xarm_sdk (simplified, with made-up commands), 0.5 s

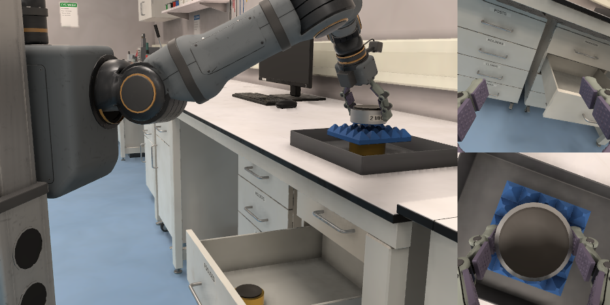R 533 -558 990, 41 -28 -87, -57 -82 0, 82. L 622 248 780, 53 -85 -7, -79 -52 33, 106. Camera -661 -576 1145, 93 29 -21, 29 -96 0
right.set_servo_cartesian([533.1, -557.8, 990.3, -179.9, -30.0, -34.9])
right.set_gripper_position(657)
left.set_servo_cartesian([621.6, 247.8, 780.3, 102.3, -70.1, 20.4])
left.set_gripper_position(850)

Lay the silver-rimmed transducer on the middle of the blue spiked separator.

right.set_servo_cartesian([533.8, -558.0, 978.4, -179.9, -29.9, -34.9])
right.set_gripper_position(850)
left.set_servo_cartesian([621.2, 248.3, 780.4, 102.0, -70.1, 20.6])
